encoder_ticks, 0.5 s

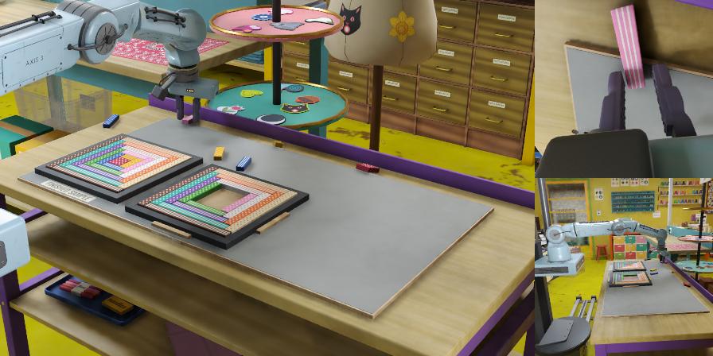R joints -7 81 9 28 -27 79 -35, 784 137 750, 4 10 -99, 39 -92 -8, 25. Torso joints 476. Base. Camera -443 -1038 1352, 72 55 -41, 61 -80 -1
1965,2972,2155,2372,1745,2952,1645,25,476,0,0,2048

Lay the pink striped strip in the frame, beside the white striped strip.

1965,2972,2155,2373,1745,2951,1645,0,476,0,0,2048
